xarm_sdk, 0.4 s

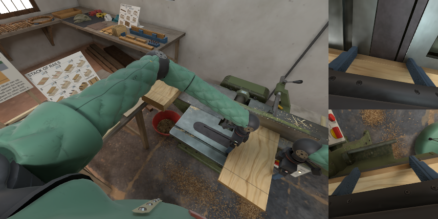R 519 -474 852, -1 -1 -100, -94 34 0, 110. L 598 -258 852, 0 2 -100, 94 -34 -1, 110. Base. Head 16 49. Camera 135 14 1581, 63 18 -76, 27 -96 -1
right.set_servo_cartesian([518.6, -474.4, 852.3, 179.8, -0.6, -110.0])
right.set_gripper_position(847)
left.set_servo_cartesian([597.5, -258.3, 851.7, -179.6, -0.8, 70.0])
left.set_gripper_position(847)
base.move(0.0, 0.0, 0.0)
head.move(15.9, 48.8)

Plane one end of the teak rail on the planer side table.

right.set_servo_cartesian([527.0, -470.1, 851.6, 179.9, 0.3, -109.7])
left.set_servo_cartesian([600.1, -266.6, 851.2, -179.9, 0.0, 70.3])
left.set_gripper_position(850)
base.move(0.1, 0.0, 0.0)
head.move(15.8, 48.7)
